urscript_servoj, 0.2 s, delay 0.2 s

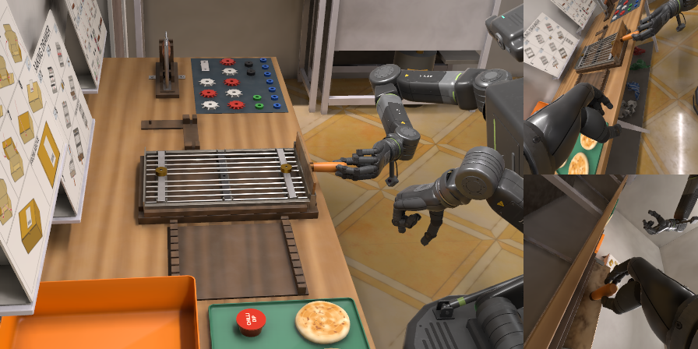R joints 82 49 -92 135 -32 -50 13, 524 -47 877, 100 1 1, -1 99 12, 23, tips 15 27 125, 24 65 126, 6 65 125, -10 41 66, -21 39 59. L joints 119 77 -74 102 114 -84 -19, 470 342 971, 0 0 -100, -64 77 0, 21, tips 15 -21 124, 15 -72 126, 6 -44 74, -10 -40 66, -21 -39 60. Torso joints 129. Base. Camera 930 1404 1803, -12 -83 -54, -99 11 5
servoj([1.4245, 0.8501, -1.5986, 2.3535, -0.5647, -0.8730, 0.2208]) # right
rq_move(193) # right
set_thumb([0.015, 0.027, 0.125]) # right
set_index([0.024, 0.065, 0.126]) # right
set_middle([0.006, 0.065, 0.125]) # right
set_ring([-0.010, 0.041, 0.066]) # right
set_little([-0.021, 0.039, 0.059]) # right
servoj([2.0732, 1.3412, -1.2866, 1.7748, 1.9817, -1.4624, -0.3382]) # left
rq_move(198) # left
set_thumb([0.015, -0.021, 0.124]) # left
set_index([0.015, -0.072, 0.126]) # left
set_middle([0.006, -0.044, 0.074]) # left
set_ring([-0.010, -0.040, 0.066]) # left
set_little([-0.021, -0.039, 0.060]) # left
set_torso([0.129])
set_base([0.000, 0.000, 0.0000])

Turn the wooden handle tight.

servoj([1.2116, 0.8125, -1.4850, 2.2935, -0.9085, -0.8982, 0.5974]) # right
rq_move(205) # right
set_thumb([0.015, 0.027, 0.124]) # right
set_index([0.024, 0.062, 0.125]) # right
set_middle([0.006, 0.060, 0.125]) # right
servoj([2.0741, 1.3408, -1.2860, 1.7755, 1.9817, -1.4630, -0.3372]) # left
rq_move(197) # left
